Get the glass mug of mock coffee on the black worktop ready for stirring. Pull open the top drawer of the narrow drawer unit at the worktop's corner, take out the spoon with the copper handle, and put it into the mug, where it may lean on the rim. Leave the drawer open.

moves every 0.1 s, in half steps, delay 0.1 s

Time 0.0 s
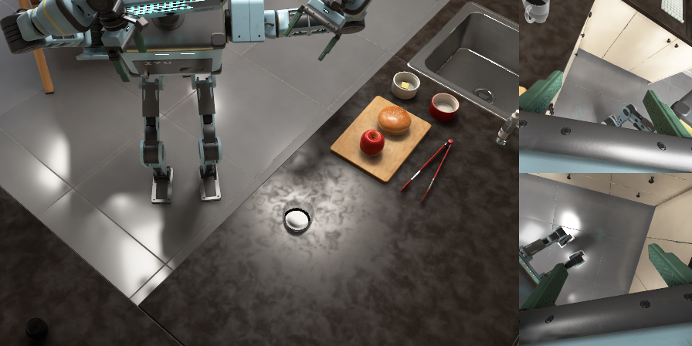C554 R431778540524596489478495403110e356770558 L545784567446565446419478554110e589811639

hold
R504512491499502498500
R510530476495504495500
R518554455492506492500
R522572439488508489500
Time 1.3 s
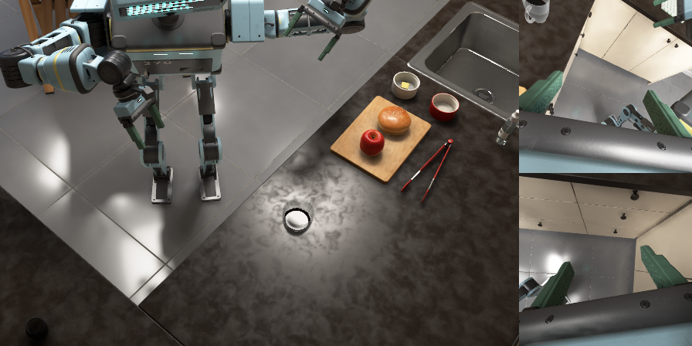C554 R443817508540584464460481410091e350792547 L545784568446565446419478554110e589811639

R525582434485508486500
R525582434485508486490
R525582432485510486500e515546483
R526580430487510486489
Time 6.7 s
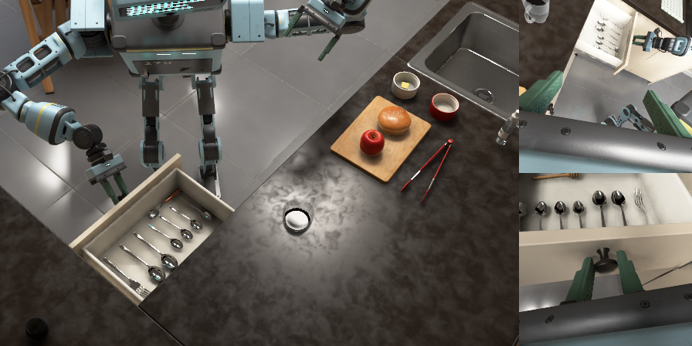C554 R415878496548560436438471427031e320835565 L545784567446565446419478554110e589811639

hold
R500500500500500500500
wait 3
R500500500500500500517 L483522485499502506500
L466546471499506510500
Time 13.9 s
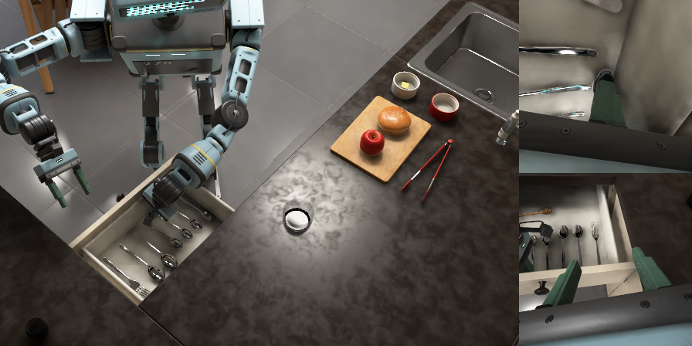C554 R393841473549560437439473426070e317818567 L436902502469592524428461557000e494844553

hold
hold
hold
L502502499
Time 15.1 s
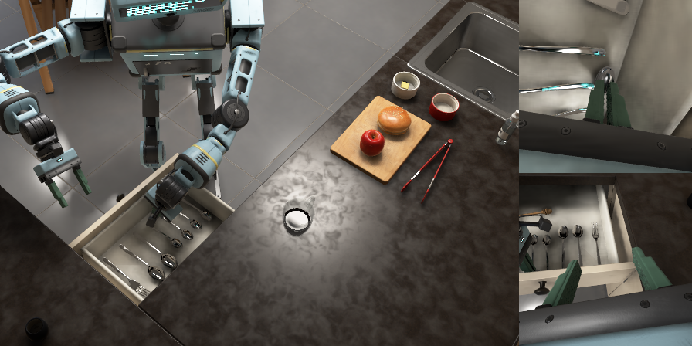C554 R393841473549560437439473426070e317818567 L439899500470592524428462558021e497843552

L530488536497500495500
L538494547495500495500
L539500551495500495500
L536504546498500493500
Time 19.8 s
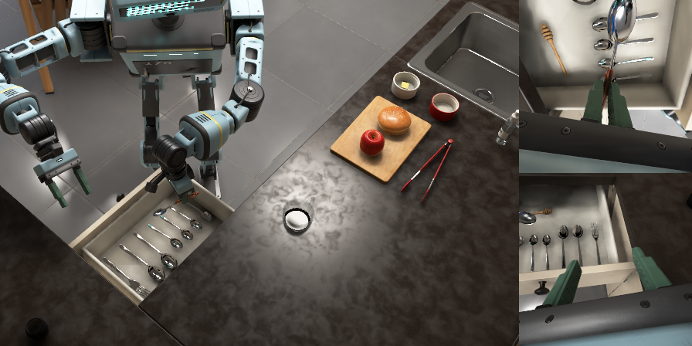C554 R393841473549560437439472426070e317818567 L464862487515599494451512586009e505818549

L555424446484522473500
L561426454489522470500
L568428461493522469500
L574432469498522468500
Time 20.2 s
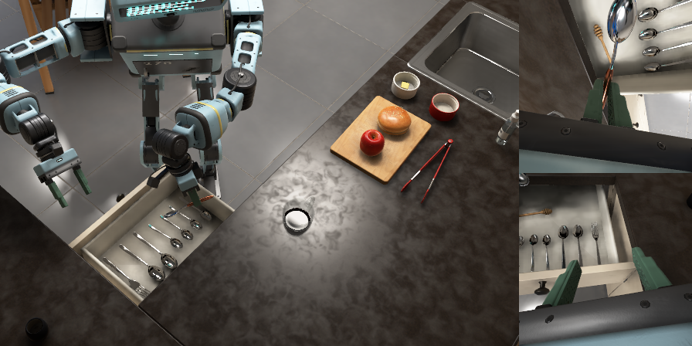C554 R393841473549560437439472426070e317818567 L478844474534592479474531591009e499805550

L578436476503522466500
L581440483504520466500
L581444490506520467500
L586450493508518467500
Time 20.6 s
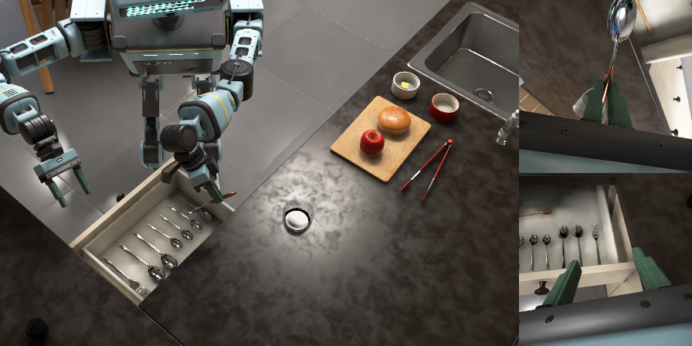C554 R393841473549560437439473426070e317818567 L493832469549583474494533594009e500800551

L587456497509518465500
L589458498509518465500
L589464500509516465500
L591466500508516467500
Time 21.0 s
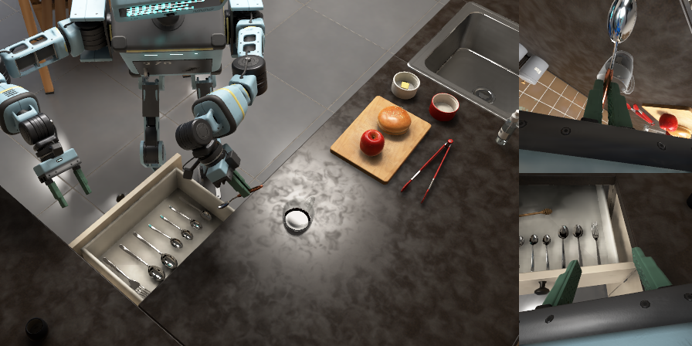C554 R393841473549560437439473426070e317818567 L514820468567568470517524595009e513795553

L593470499510516468500
L596474497508516467500
L594478495509516465500
L591484490506518467500
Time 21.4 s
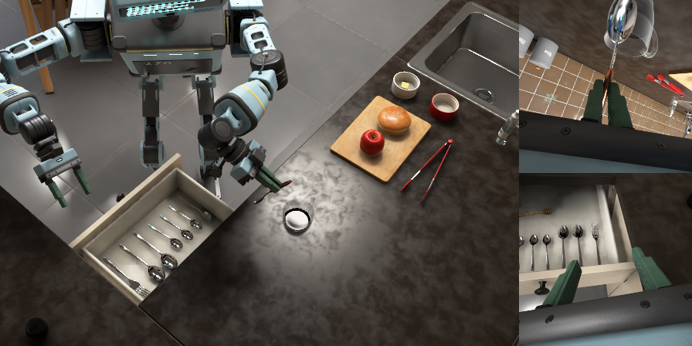C554 R393841473549560437439473426070e317818567 L534814468578552465534512593009e527793556

L584488486505516472500
L570494485503512480500
L553498485503508488500
L529500491501504494500
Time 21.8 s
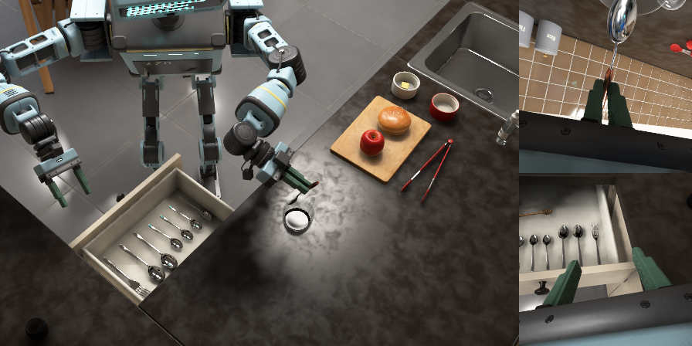C554 R393841473549560437439472426070e317818567 L551812465582538458545501589009e536793559

hold
hold
L498522501
L498548501
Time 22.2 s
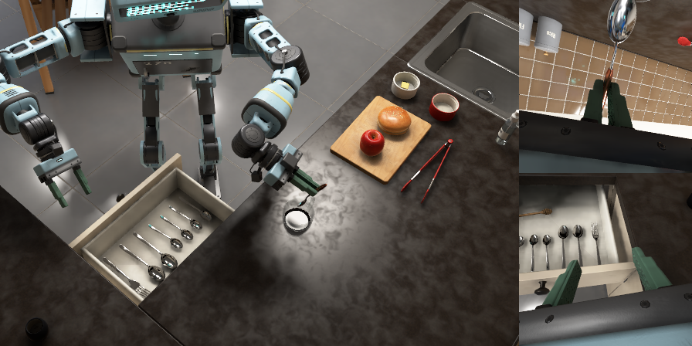C554 R393841473549560437439473426070e317818567 L553812464583537458546500589009e537794559

L495570505
L490576506
L486570507
L486558505
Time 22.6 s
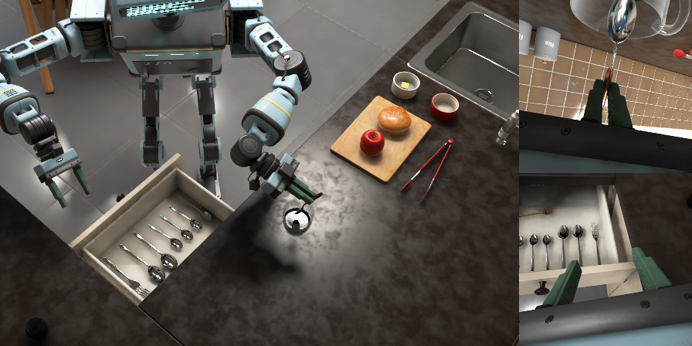C554 R393841473549560437439472426070e317818567 L552825465583537458546500589009e539798558

L490544506
L493536504
L495526503
L496518501
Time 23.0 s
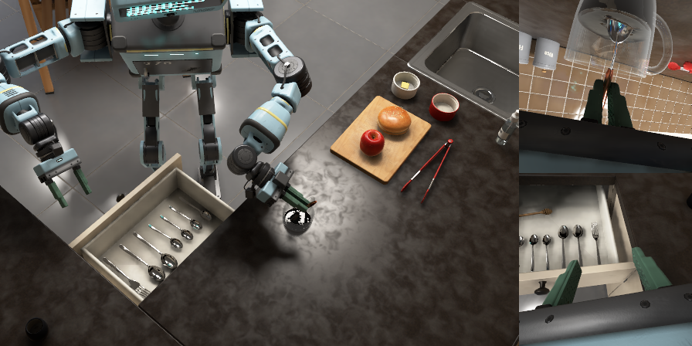C554 R393841473549560437439472426070e317818567 L549835466583537458546500589009e539803557

L498508501
hold
hold
hold
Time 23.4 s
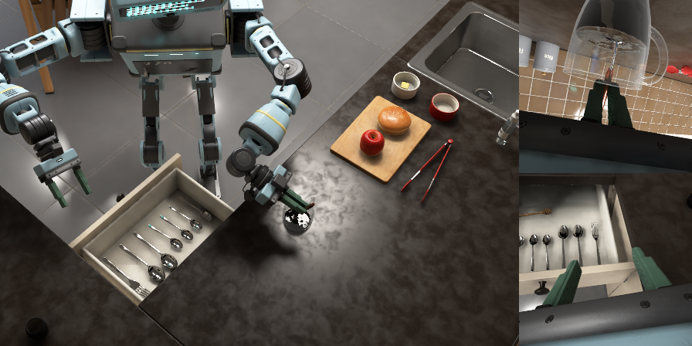C554 R393841473549560437439472426070e317818567 L549838467582537458546500589009e539804557

hold
L500500500
hold
L500500500500500500511
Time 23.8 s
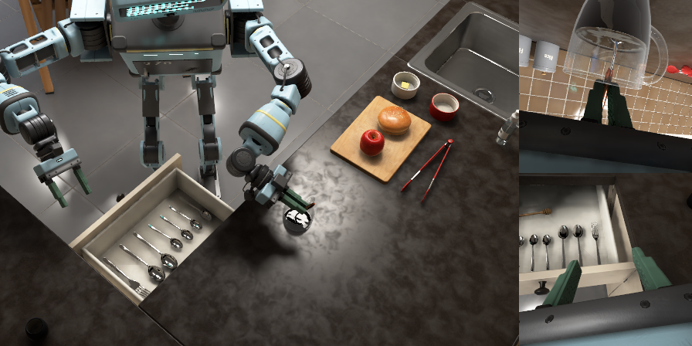C554 R393841473549560437439472426070e317818567 L549838467582537458546500589009e539804557

hold
hold
hold
hold
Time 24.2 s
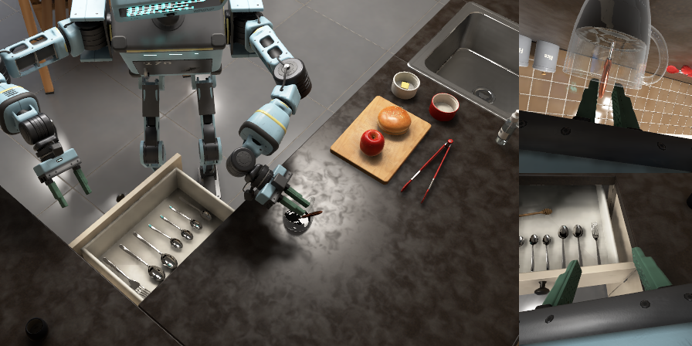C554 R393841473549560437439472426070e317818567 L549838467582537458546500589020e539804557

L490492506
L474480512500500500510
L455462522503500505500
L443450529505500512540
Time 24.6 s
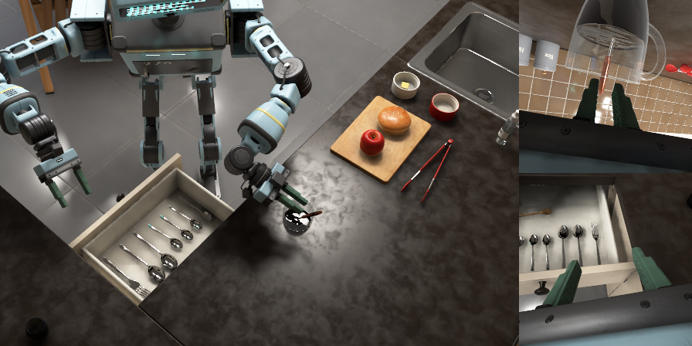C554 R393841473549560437439472426070e317818567 L547836468582537458546500589021e539802557

L438438532510500519540
L440434532513500524500
L443432529514500526500
L450434527514500526500
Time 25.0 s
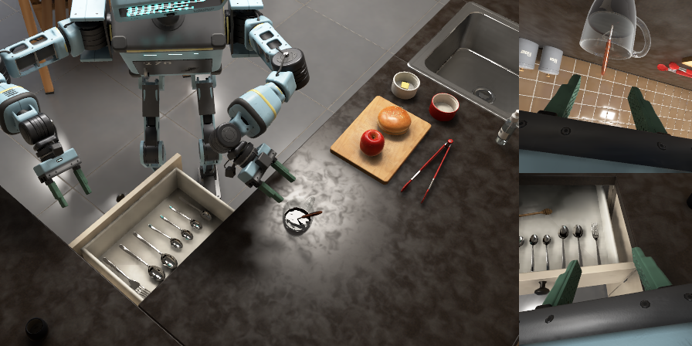C554 R393841473549560437439472426070e317818567 L534823474577550460546500589070e537794559

L460444521513500524500
L469458515510500519500
L483476508506500510500
L493490502
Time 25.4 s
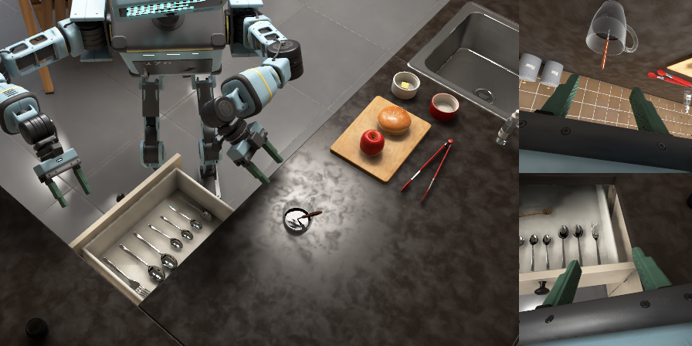C554 R393841473549560437439472426070e317818567 L525811479567566466546500589070e533787560

hold
hold
hold
hold
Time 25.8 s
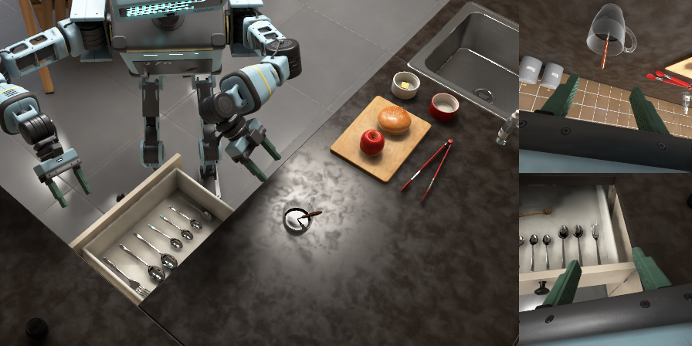C554 R393841473549560437439472426070e317818567 L524810479566567466546500589070e532787560

hold
hold
hold
hold
